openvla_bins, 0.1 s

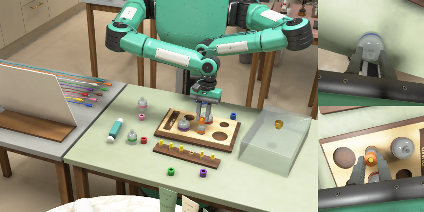R 166 45 1557, -9 93 35, -93 -20 31, 22. L 190 -59 1785, -1 85 53, -98 -11 15, 32. Base. Camera 959, 1 -85 -53

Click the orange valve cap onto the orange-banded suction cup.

128 132 130 128 128 128 24 128 128 128 128 128 128 73 128 128 128
